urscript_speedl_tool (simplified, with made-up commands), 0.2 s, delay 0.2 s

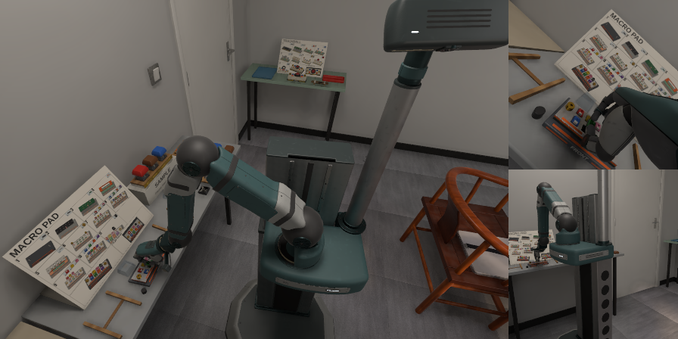R -386 903 508, -19 98 -1, -96 -18 20, 3, tips 18 33 107, 19 59 108, 6 45 63. Base. Camera 1691, 0 65 76, 100 -1 0

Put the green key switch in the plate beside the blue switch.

speedl(in_tool([-0.002, -0.003, 0.007, -0.02, -0.01, -0.03]), a=5)
rq_move(255)
set_thumb([0.000, 0.000, 0.000])
set_index([0.000, 0.000, 0.000])
set_middle([0.000, 0.000, 0.000])
set_base([0.000, 0.000, 0.00])
